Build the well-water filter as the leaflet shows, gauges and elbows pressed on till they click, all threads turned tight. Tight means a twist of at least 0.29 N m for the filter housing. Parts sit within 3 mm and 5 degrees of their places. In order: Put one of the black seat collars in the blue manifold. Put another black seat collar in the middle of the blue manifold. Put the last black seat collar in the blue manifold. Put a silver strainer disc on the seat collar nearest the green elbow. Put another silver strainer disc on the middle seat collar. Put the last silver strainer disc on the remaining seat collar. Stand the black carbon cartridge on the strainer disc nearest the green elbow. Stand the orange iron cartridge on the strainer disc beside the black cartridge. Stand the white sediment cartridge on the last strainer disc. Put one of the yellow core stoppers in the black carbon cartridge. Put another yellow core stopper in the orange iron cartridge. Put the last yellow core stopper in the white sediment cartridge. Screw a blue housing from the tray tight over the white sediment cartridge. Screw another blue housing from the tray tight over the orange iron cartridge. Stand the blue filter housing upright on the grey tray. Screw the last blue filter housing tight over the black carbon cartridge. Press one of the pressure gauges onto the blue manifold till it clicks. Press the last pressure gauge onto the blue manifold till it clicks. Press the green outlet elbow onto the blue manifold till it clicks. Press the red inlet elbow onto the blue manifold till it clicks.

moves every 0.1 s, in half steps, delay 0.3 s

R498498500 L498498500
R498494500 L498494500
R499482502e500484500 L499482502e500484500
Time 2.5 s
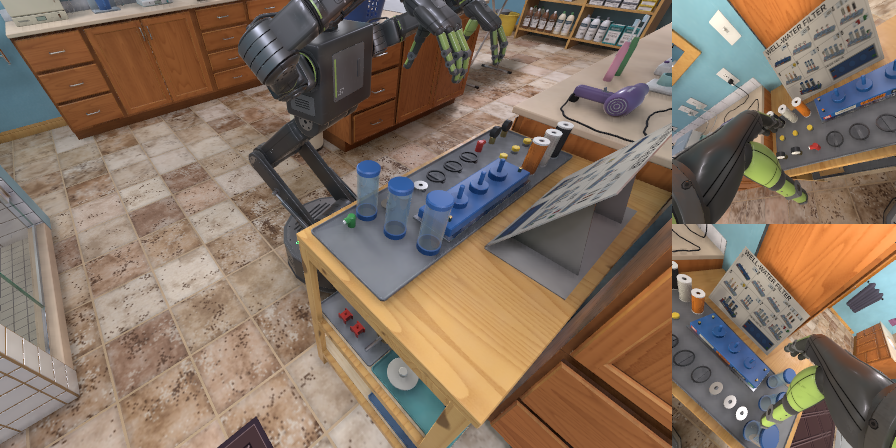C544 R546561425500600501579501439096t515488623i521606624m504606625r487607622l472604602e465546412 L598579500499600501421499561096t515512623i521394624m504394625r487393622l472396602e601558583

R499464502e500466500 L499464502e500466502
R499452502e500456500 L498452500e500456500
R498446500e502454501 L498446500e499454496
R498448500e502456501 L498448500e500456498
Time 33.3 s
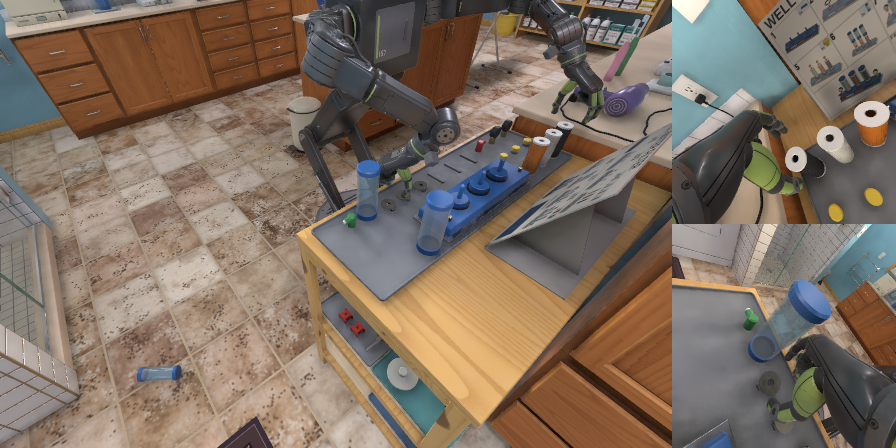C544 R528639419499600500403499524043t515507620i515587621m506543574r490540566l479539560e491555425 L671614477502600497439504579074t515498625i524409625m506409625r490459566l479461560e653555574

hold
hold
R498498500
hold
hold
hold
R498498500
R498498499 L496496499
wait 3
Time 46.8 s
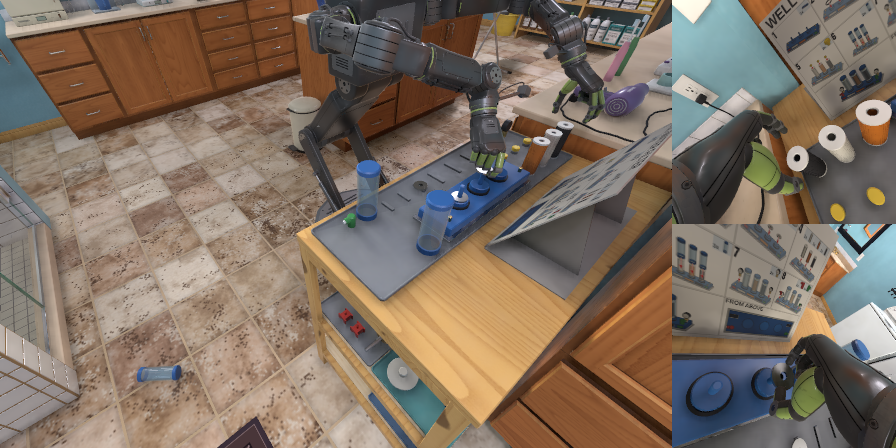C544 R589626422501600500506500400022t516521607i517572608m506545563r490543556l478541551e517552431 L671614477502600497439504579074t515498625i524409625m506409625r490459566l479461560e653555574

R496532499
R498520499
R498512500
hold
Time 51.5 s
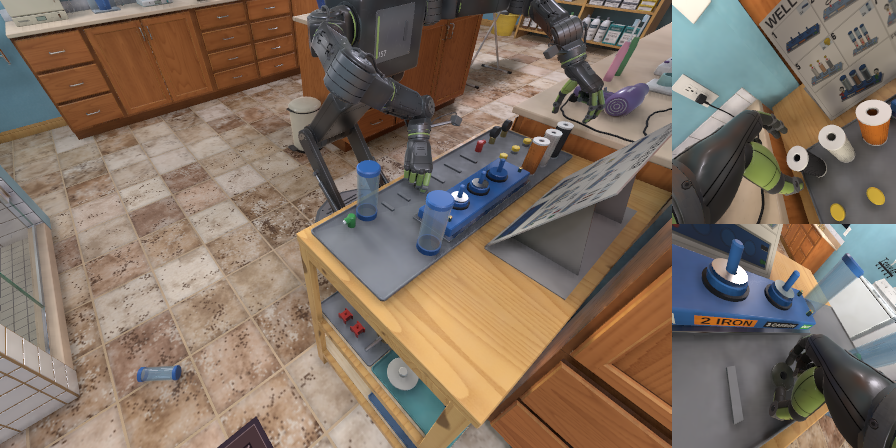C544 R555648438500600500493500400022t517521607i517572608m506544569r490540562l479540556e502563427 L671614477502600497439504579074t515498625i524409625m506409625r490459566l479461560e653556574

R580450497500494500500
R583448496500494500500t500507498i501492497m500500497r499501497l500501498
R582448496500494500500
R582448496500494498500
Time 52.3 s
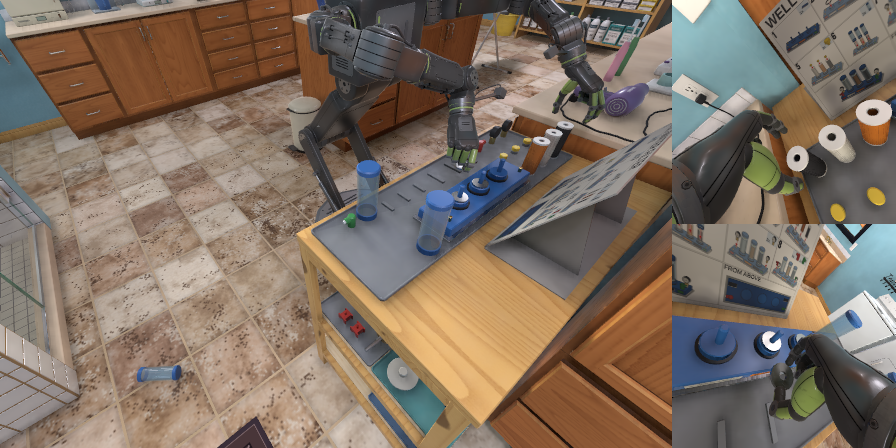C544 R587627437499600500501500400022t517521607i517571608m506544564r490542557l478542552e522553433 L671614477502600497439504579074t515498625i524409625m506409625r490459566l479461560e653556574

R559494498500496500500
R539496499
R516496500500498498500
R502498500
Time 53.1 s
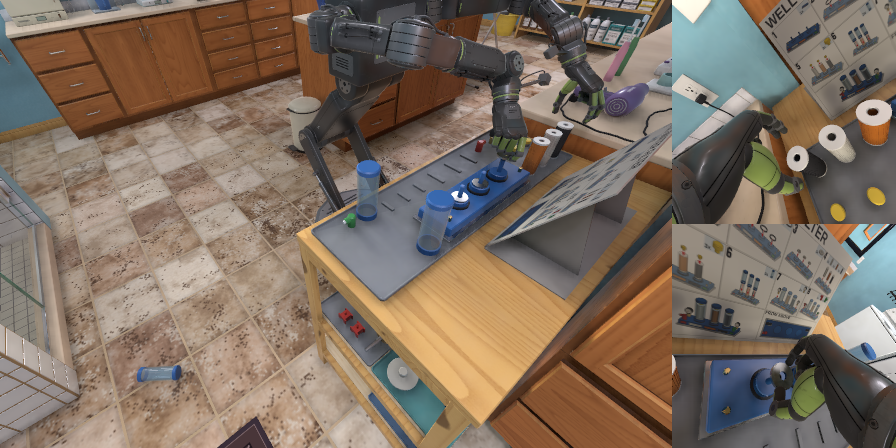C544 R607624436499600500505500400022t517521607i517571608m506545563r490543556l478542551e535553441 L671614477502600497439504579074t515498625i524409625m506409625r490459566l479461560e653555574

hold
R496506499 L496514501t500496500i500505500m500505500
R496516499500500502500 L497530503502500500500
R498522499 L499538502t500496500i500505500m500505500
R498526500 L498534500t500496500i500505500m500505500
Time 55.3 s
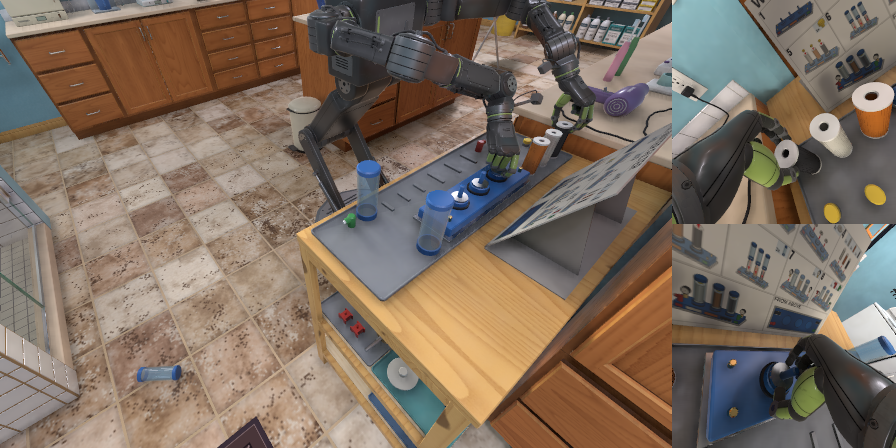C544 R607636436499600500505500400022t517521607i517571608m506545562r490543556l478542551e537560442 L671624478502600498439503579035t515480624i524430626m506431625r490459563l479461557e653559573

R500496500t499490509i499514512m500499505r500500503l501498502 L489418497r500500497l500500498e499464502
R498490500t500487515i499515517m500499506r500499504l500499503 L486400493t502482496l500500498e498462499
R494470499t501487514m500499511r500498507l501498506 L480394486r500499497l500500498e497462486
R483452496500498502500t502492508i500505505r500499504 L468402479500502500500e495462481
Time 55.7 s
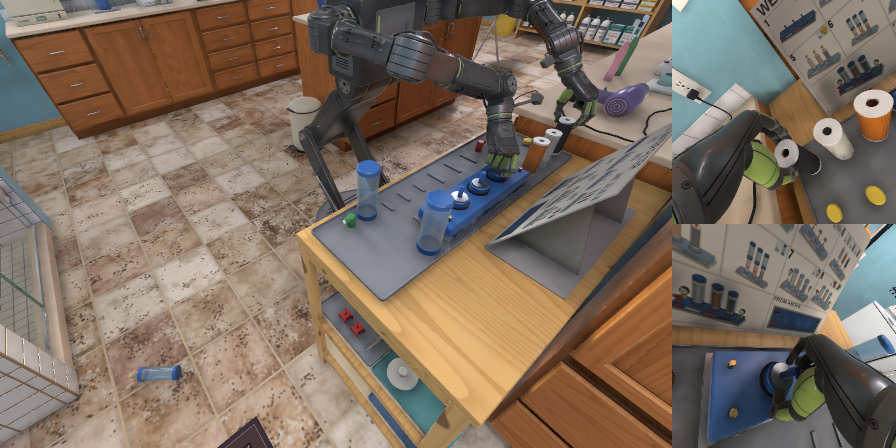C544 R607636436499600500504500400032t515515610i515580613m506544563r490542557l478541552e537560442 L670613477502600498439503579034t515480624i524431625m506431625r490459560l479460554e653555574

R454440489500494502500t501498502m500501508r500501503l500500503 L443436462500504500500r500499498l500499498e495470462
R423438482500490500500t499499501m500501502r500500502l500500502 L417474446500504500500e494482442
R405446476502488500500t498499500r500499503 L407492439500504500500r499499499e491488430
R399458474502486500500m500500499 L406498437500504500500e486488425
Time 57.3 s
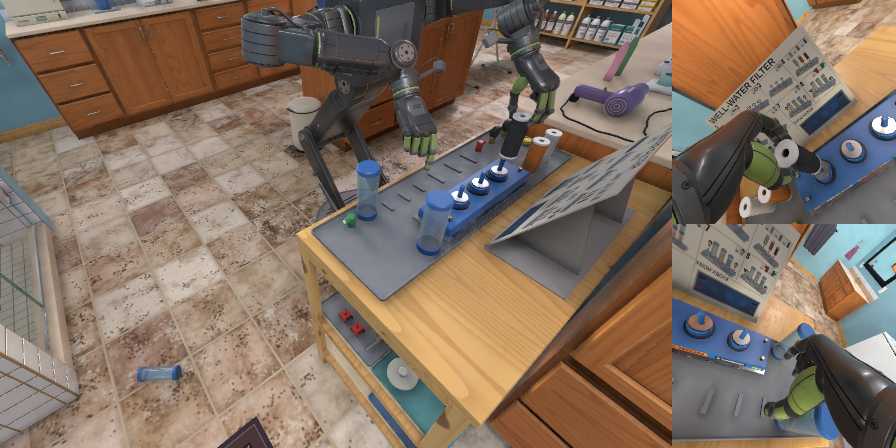C544 R537608417500600499539499408051t515501624i515592626m506544575r490540566l478539560e448549436 L605595431501600497448503585034t515480624i524431625m506431625r490458556l478459551e629542518

R395474476500484500500 L414498443e420530443
R397476476500484500500 L422502449498504500500
R404478476500484500500 L439502461
R410478479500486502500 L459500475
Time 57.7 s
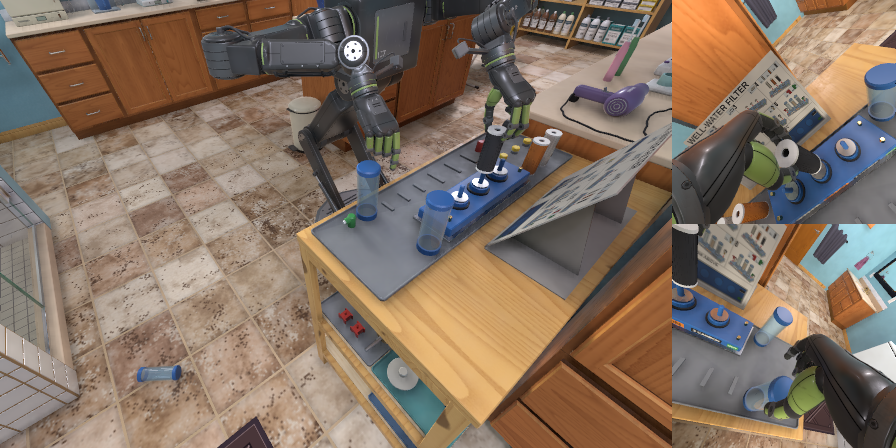C544 R511602410501600500551500414051t515501624i515592626m506544575r490540566l478539560e426561454 L583595415501600498451503587034t515480624i524431625m506431625r490458556l478459551e612546504

R430480484499488502500e481536540 L481496488
R454486491498492500500 L498496499
R477492498500496500500
hold
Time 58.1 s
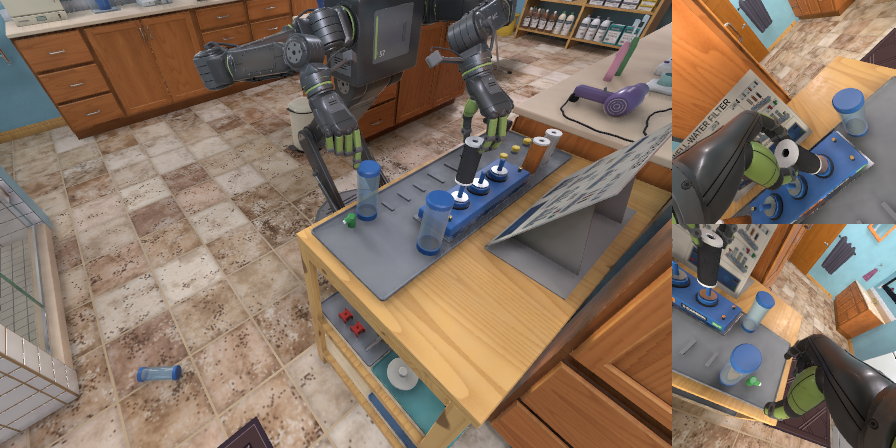C544 R493599406501600500559500419052t515501624i515592626m506544575r490540566l478539560e419571467 L573596409501600498453503588034t515480624i524431625m506431625r490458556l478459551e601549499

R500498502
Lt503482496r500499499l500499500
hold
hold
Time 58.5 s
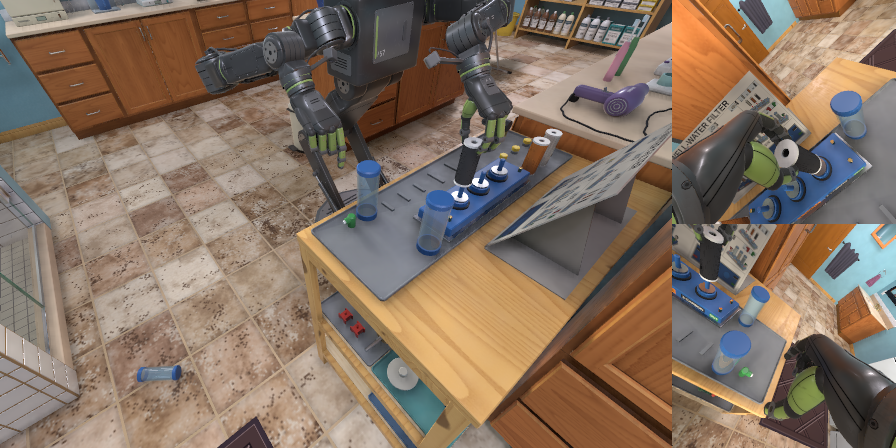C544 R489598405501600500562499421051t515501624i515592626m506544575r490540566l478539560e418572468 L573596408501600497453503588034t515480624i524431625m506431625r490458556l478459551e601549499

hold
hold
R501496504 L503496505
hold
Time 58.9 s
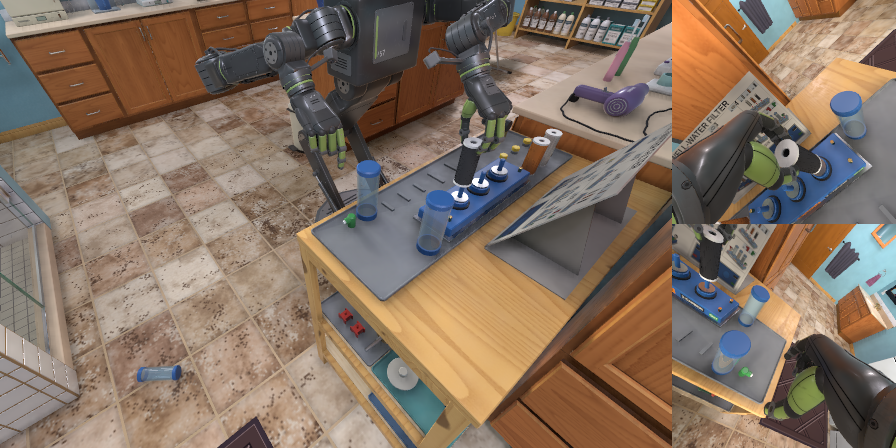C544 R489598405501600500562500421051t515501624i515592626m506544575r490540566l478539560e418572468 L573596408501600497453503588034t516480624i524431625m506432625r490457556l478458551e601549499

R503496503
hold
R501498504
L501498504
L504506501502502501500
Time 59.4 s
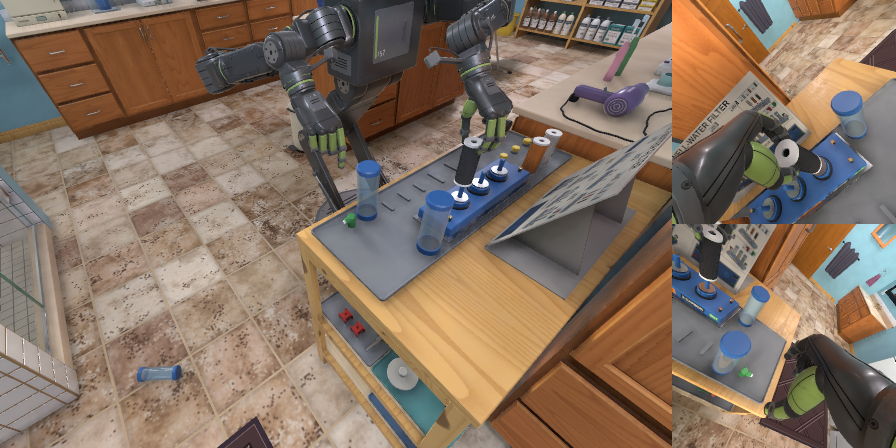C544 R489597405501600500562499421051t515501624i515592626m506544575r490540566l478539560e418572468 L574596409501600497453503588034t516480624i524431625m506432625r490457556l478458551e601548499

L510514498505502503500
L508518498
L502522501
L499528504t500482496
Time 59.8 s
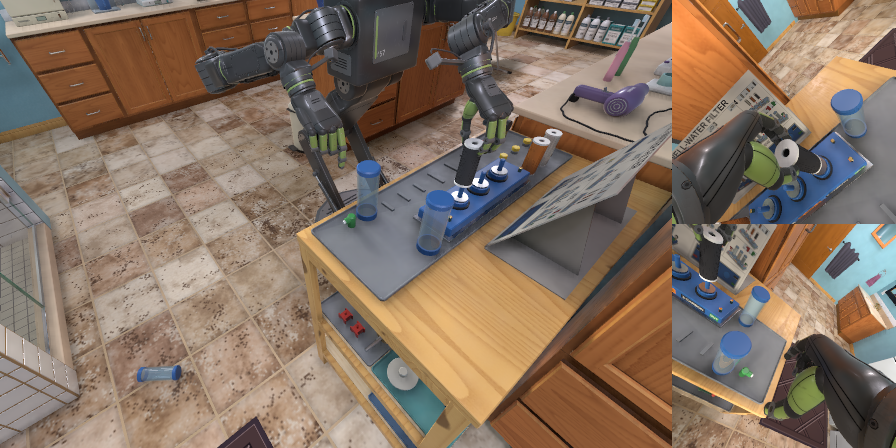C544 R489598405501600500562500421051t515501624i515592626m506544575r490540566l478539560e418572468 L575598408500600499453500588034t516480624i524431625m506432625r490457556l478458551e601550499

L499532504
L501530504e497526497
L501520504e497526497
L501510504
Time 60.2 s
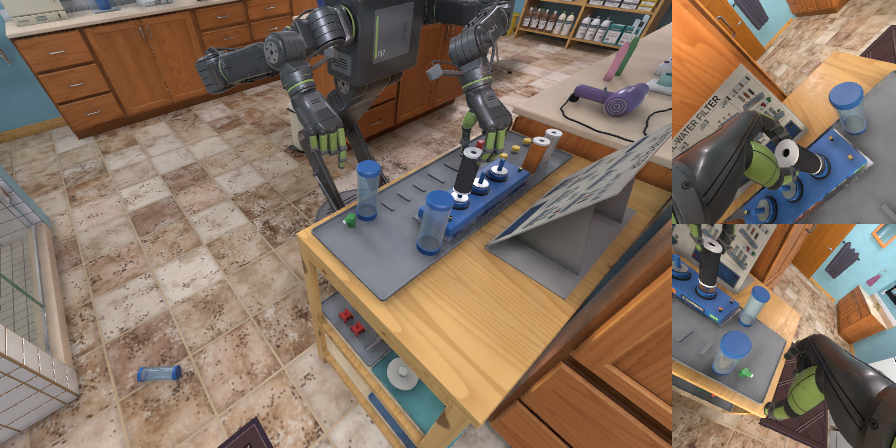C544 R489598405501600500562500421051t515501624i515592626m506544575r490540566l478539560e418572468 L575605408500600499453500588034t515480624i524431625m506432625r490457556l478458551e601554498

hold
hold
hold
hold
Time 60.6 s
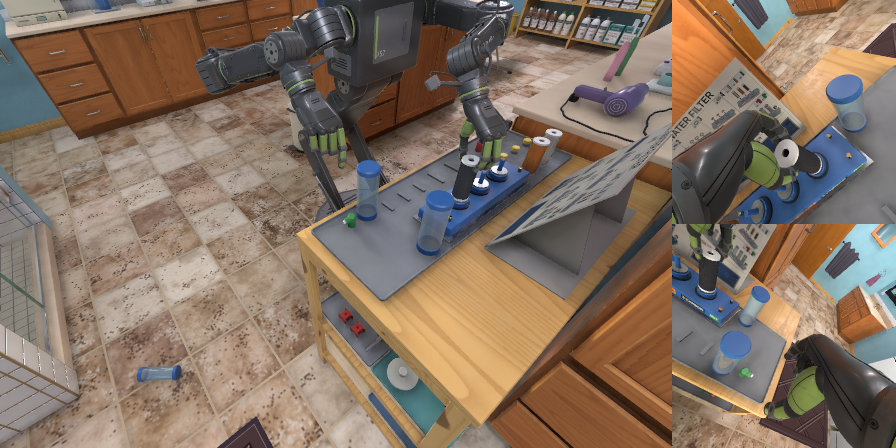C544 R489597405501600500562499421051t515501624i515592626m506544575r490540566l478539560e418572468 L575608408500600499453501589034t515480624i524431625m506432625r490457556l478458551e602557498

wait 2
Lt501491499i499505499m500504499
L501500504500502500500t499500500i500501500m500501500
Lt500502500i500498500m500498500
L500498502t500503500i500496500m500496500
L500496502t500509500i500488500m500487500r500501502l500501501
L501490504t500512500i500484500m500484500r500503503l501502505
L504472507t500507500i500489500r500501505l500501503
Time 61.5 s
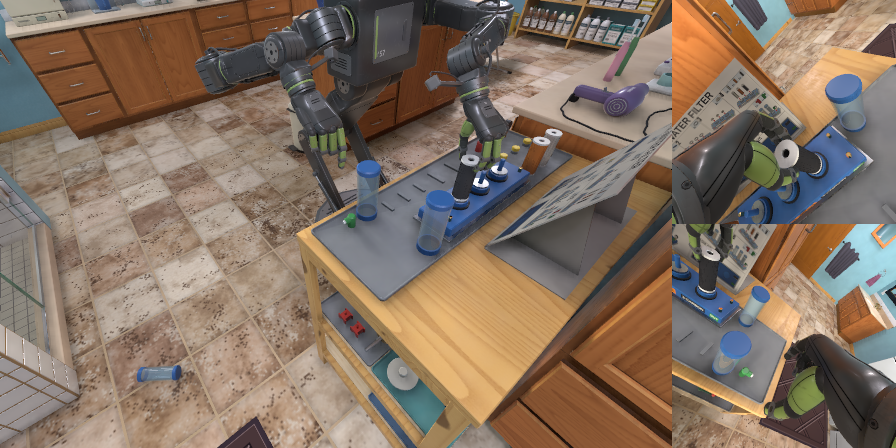C544 R489598405501600500562500421051t515501624i515592626m506544575r490540566l478539560e418572468 L575608408500600499454500589038t515483624i524429625m506430625r490457556l478458551e602557498

L514460513m500495500r500501503l501501505
L541476531498496500500r500500502l501501504
L569498547498494500500r500500502
L584510557500494500500r500500502l500500502e578502542
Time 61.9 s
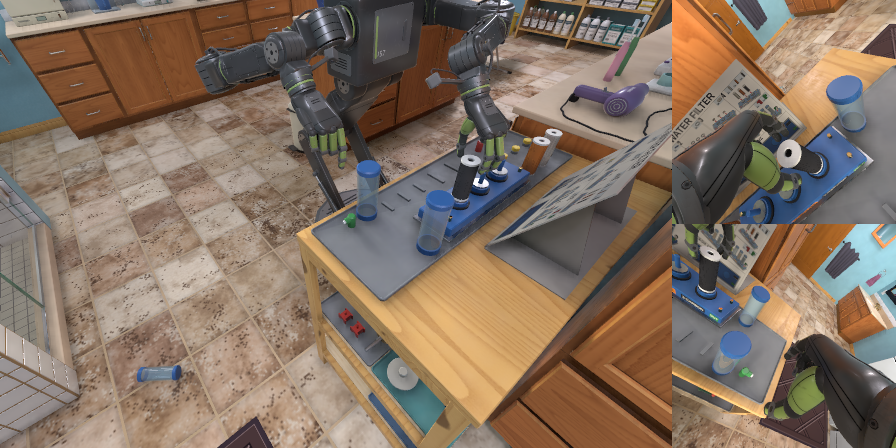C544 R489598405501600500562500421051t515501624i515592626m506544575r490540566l478539560e418572468 L576603409500600499454500589064t515493625i524414626m506414625r490459561l478460555e604555499

L585512559500494500500r500500502e573498546
L583512560500494498500r500500502l500500501e568500549
L583514560500494498500r500500502e565506554
L582512558500494500500r500500502e559508555
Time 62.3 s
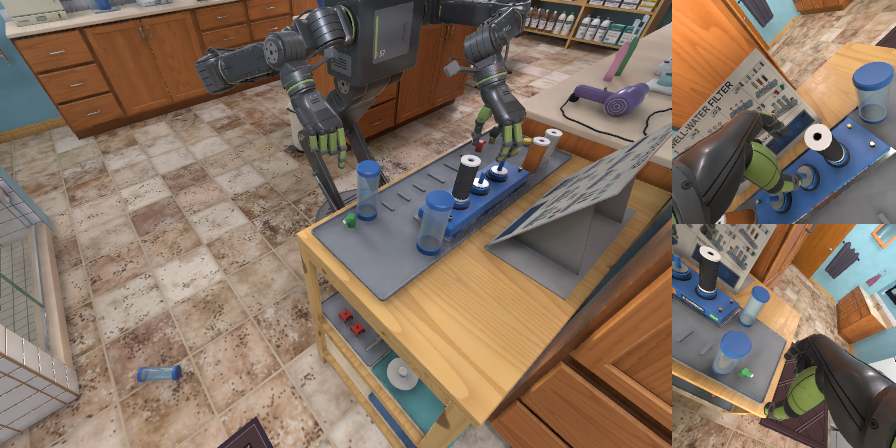C544 R489597405501600500562500421051t515501624i515592626m506544575r490540566l478539560e418572468 L591604419500600498450501587064t515493625i524414626m506414625r490459563l478460559e621555509

L585512559502494500500e557506562
L585514559500494500500e550504562
L585514559500494500500
L584512557500494498500
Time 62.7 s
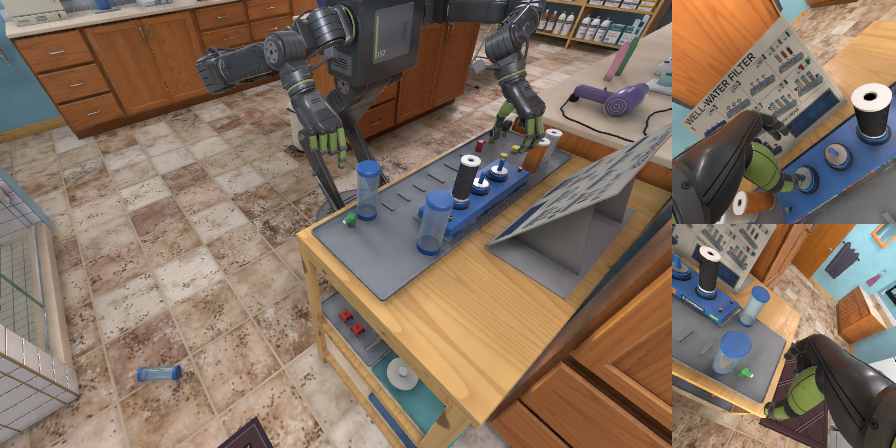C544 R489598405501600500562500421051t515501624i515592626m506544575r490540566l478539560e418572468 L611608433501600498446502584064t515492625i524414626m506414625r490459565l478461559e635556523

L582510558500494498500
L578512557500494500500
L572512550500494500500e525504558
L557508539500494500500e517502545
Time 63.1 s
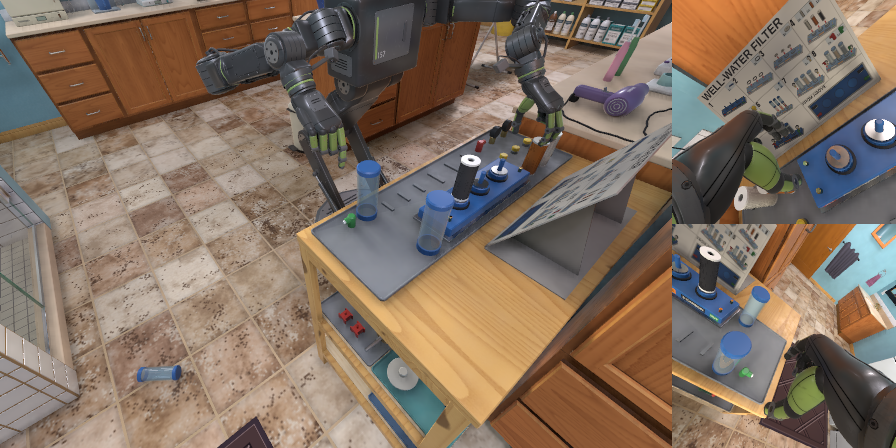C544 R489597405501600500562499421051t515501624i515592626m506544575r490540566l478539560e418573468 L628611444502600497442503582064t515492625i524414626m506414625r490459566l478461559e645558538

L540504527e509498529
L518502514e506502515
L506498507e501504506
Le500500502
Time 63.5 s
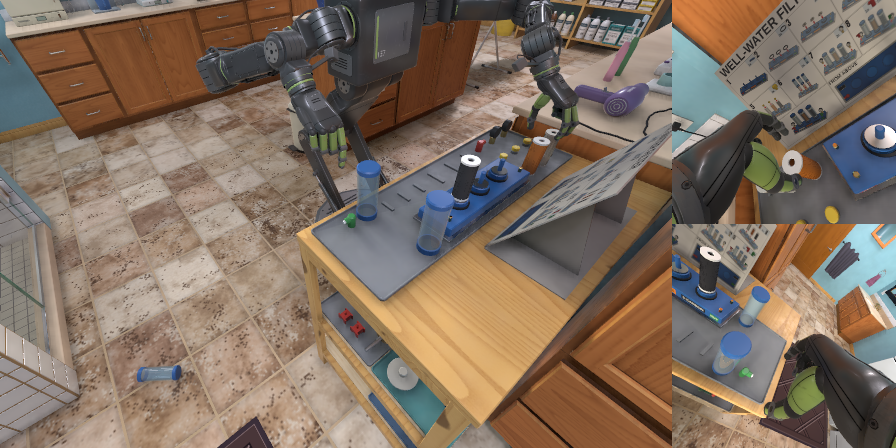C544 R489597405501600500562500421051t515501624i515592626m506544575r490540566l478539560e418572468 L642613454502600497439503579064t515492625i524414626m506414625r490459566l478461559e649559549

hold
hold
hold
hold
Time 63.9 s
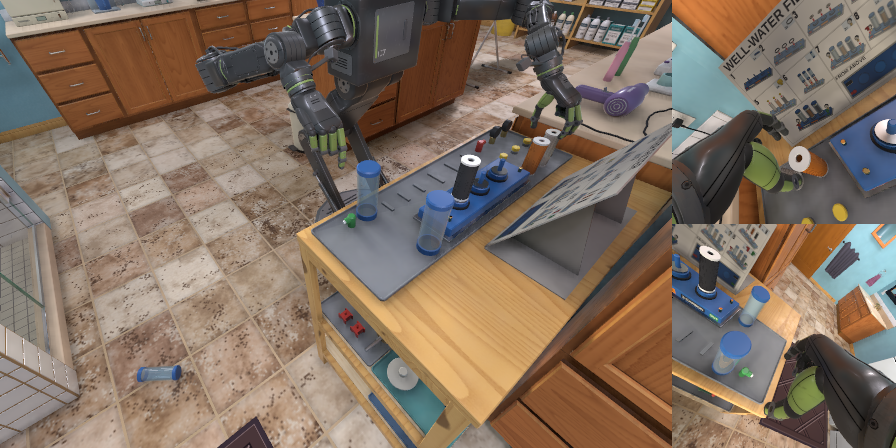C544 R489598405501600500562500421051t515501624i515592626m506544575r490540566l478539560e418572468 L643614455502600498439503579064t515492625i524414626m506414625r490459566l478461559e650559550

L497516503t500496500i499505500m500505500
L495534503500498500500
L495540503t500496500i500505500m500505500
L499534502t500496500i500505500m500505500
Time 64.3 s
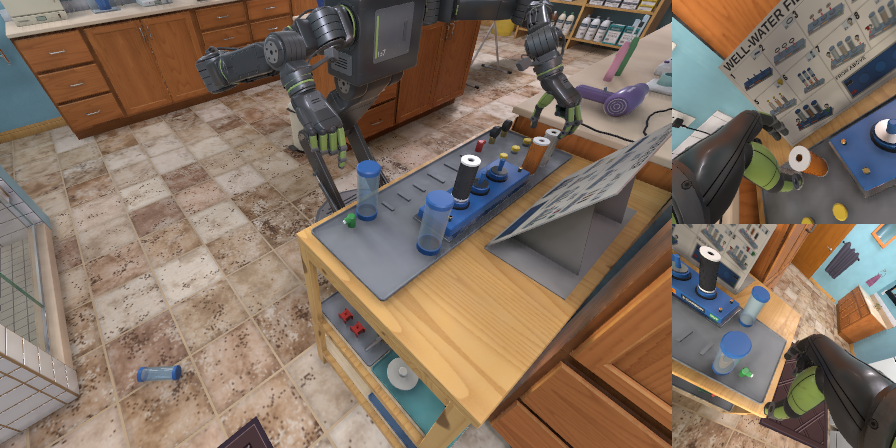C544 R489597405501600500562499421051t515501624i515592626m506544575r490540566l478539560e418572468 L643615455502600498439503579062t515492625i524415626m506415625r490459566l478461559e650560550

L499526502t500496500i500505500m500505500
L500514502t500496500i500505500m500505500
L500504502t500496500i500505500m500505500
Lt500496500i500505500m500505500
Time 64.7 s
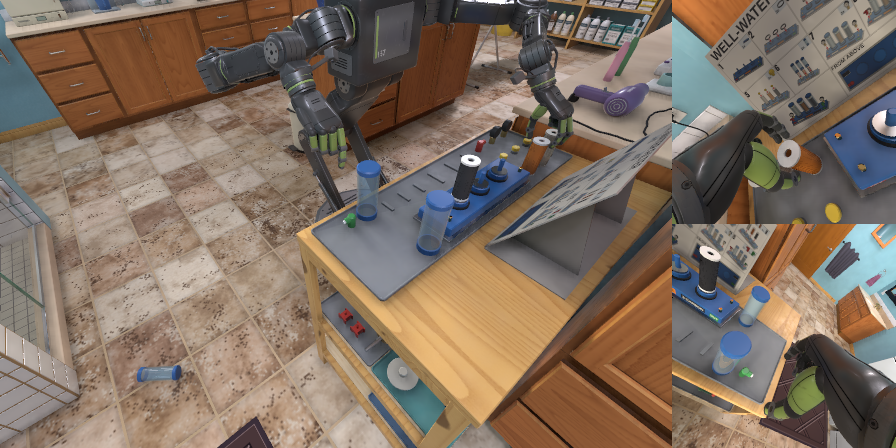C544 R489598405501600500562500421051t515501624i515592626m506544575r490540566l478539560e418572468 L642623455502600498438503579048t515486625i524423626m506423625r490459566l478461559e649564549

Lt500496500i500506500m500505500
Lt500495500i500506500m500505500
Lt500499500i500501500m500505500
Lt500496499i500502499m500501499
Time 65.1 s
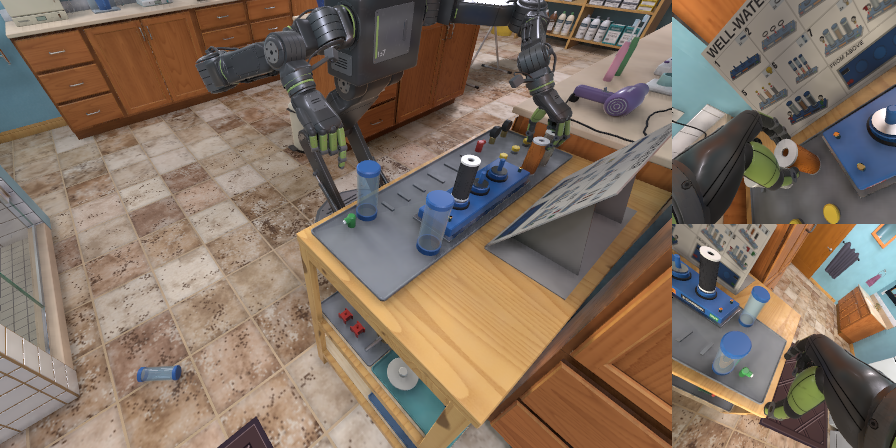C544 R489598405501600500562500421051t515501624i515592626m506544575r490540566l478539560e418572468 L643624455502600498438503579039t515482625i524429626m506429625r490459566l478461559e649564549

L500496502t501489498i499505498m500504498r500500499l501500499
L499478502t501482496i499508498m500506497r500500497l501500497e502480500
Re501498498 L496454499t501482496i499509498m500508497
L479434491i499510498r500500497l501500497
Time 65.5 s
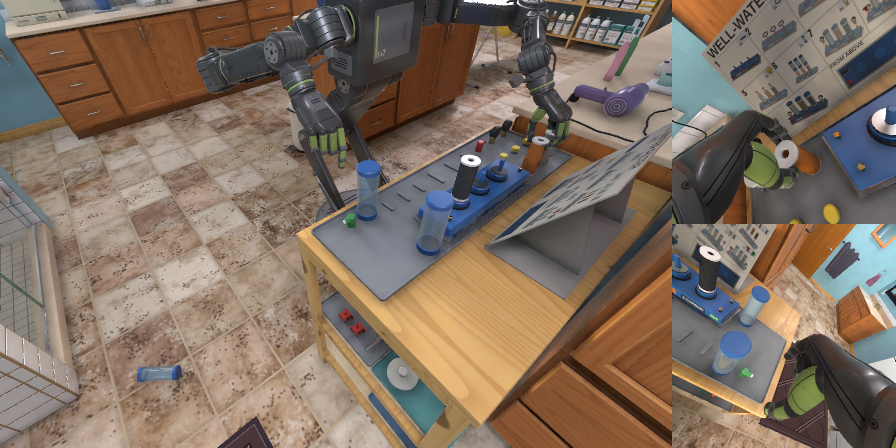C544 R489598405501600500562500421051t515501624i515592626m506544575r490540566l478539560e418572468 L642624455502600498438503579036t515481624i524430625m506430625r490459565l479461559e649564549

L462422479r500500497
L445436470500500500500l500500498
L435440461r500500497l500500498
L430446458
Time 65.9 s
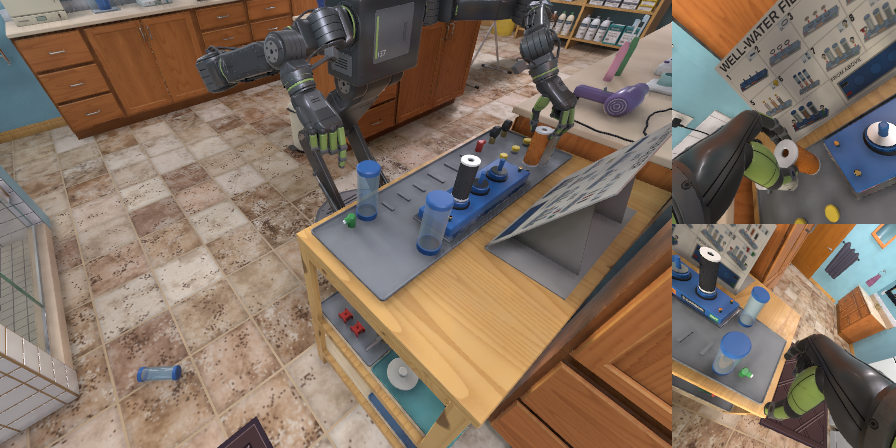C544 R489598405501600500562500421051t515501624i515592626m506544575r490540566l478539560e418572468 L638611452502600498438503579035t515480624i524431625m506431625r490460561l479460556e648557545

L429448456r500499497l500499498
L425462455
L421474454
L418486452r500499499l500499499e447488435
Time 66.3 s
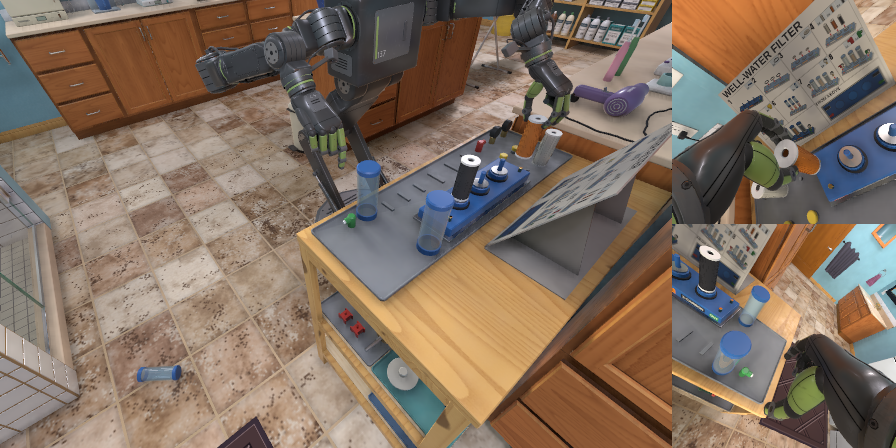C544 R489598405501600500562500421051t515501624i515592626m506544575r490540566l478539560e418572468 L621598441502600497438503579035t515480624i524431625m506431625r490459558l479460553e641551532

L420494450498500500500e441490434
L423498453e440496441
L430498458t502483497r499499499l500499499e439502445
L445498468e451502461
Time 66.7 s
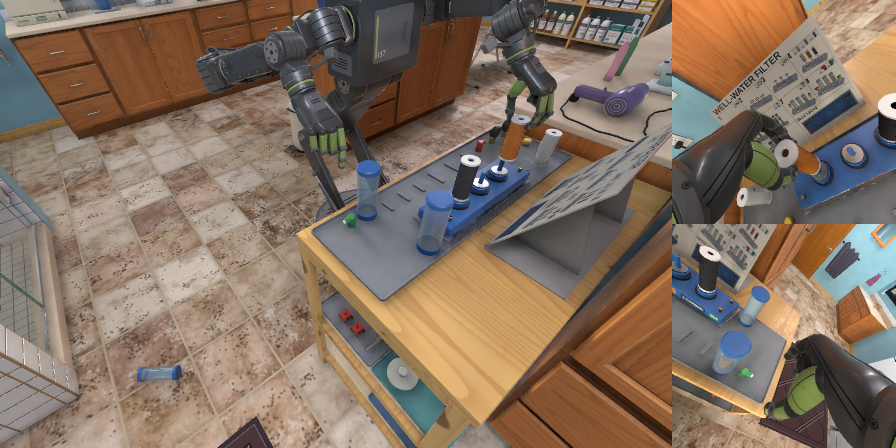C544 R489597405501600500562500421051t515501624i515592626m506544575r490540566l478539560e418572468 L605596431502600497438503579035t515480624i524431625m506431625r490458557l478459552e630549517

L462498480e465500474
L484498494
L496496501
hold
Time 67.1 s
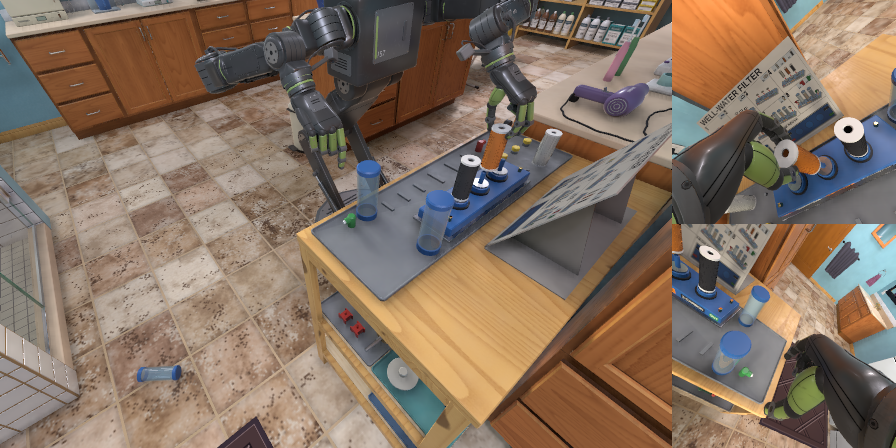C544 R489598405501600500562500421051t515501624i515592626m506544575r490540566l478539560e418572468 L592596423502600497438503579035t515480624i524431625m506431625r490457556l478458551e619549508

hold
L500498502
hold
hold
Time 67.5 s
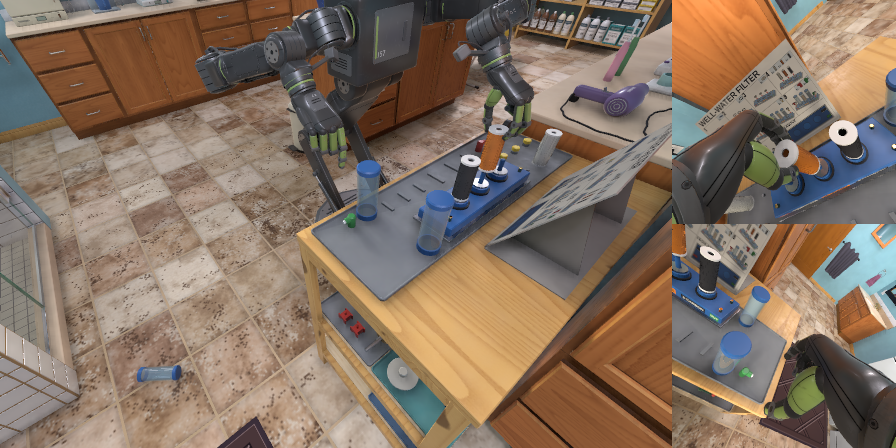C544 R489597405501600500562500421051t515501624i515592626m506544575r490540566l478539560e418572468 L592596422502600497438504579035t515480624i524431625m506431625r490457556l478458551e619549508

hold
L502506501501500506500
L504516499502500508500
L502520501501500506500
L500522502
L500528502
